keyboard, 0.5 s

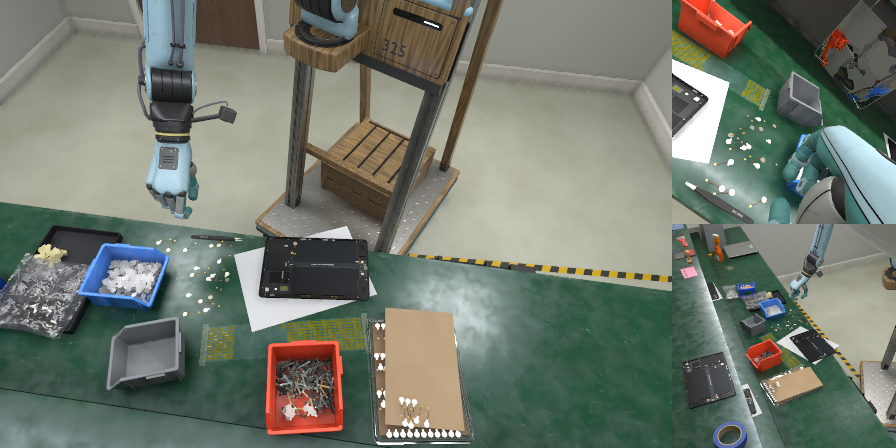R -264 646 509, 0 100 0, -6 0 -100, 9, tips 17 30 106, 18 64 108, 6 43 74, -10 40 66, -22 39 60. Camera 765, 4 80 59, 100 -4 0

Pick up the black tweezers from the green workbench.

> d5 f34 w3
